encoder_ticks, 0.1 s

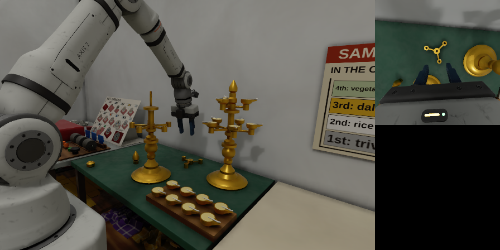R joints -8 31 97 0 39 2, 661 82 167, 23 3 -97, 11 -99 0, 45. Torso joints 449. Camera -26 -438 369, 78 59 -20, 61 -79 3
1959,2402,3150,2045,2486,2066,45,449

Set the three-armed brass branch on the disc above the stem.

1962,2487,3083,2061,2499,2009,45,449
